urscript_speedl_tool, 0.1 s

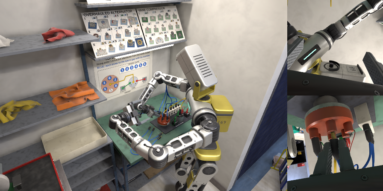R 116 915 1202, 77 59 26, -31 -1 95, 14. L -5 631 875, 72 13 68, -39 -74 55, 110. Base. Camera 1043, 0 52 86, 100 1 0

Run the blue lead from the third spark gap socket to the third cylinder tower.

speedl(in_tool([0.021, 0.001, 0.015, 0.00, 0.00, 0.00]), a=5) # right
rq_move(254) # right
speedl(in_tool([0.000, 0.000, 0.000, 0.00, 0.00, 0.00]), a=5) # left
rq_move(0) # left
set_base([0.000, 0.000, 0.00])
